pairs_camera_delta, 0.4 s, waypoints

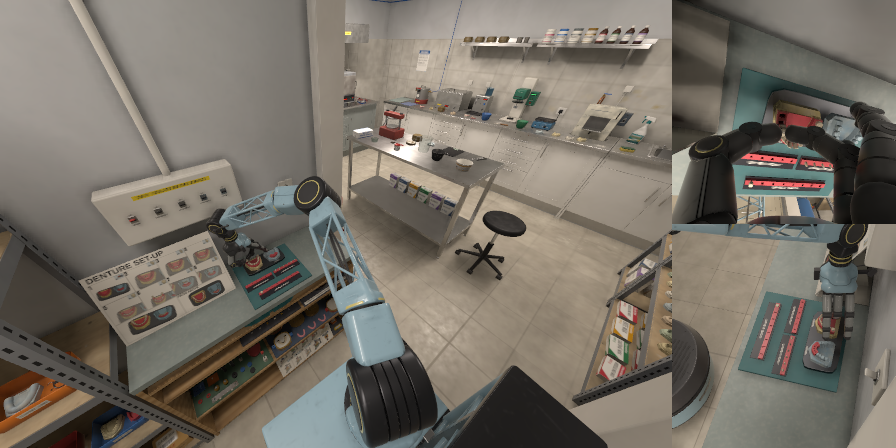R -442 178 1108, 9 67 74, 60 -63 50, 3, tips 0 -15 158, 30 95 176, 0 11 160, -30 96 176. Camera 914, 0 -77 -64

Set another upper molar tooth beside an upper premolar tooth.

position x=+0 y=+7 z=+6 grip=-3 thumb thumb_x=+0 thumb_y=+4 thumb_z=-2 index index_x=+0 index_y=+0 index_z=+0 middle middle_x=+0 middle_y=-6 middle_z=-3 ring ring_x=+0 ring_y=+0 ring_z=+0
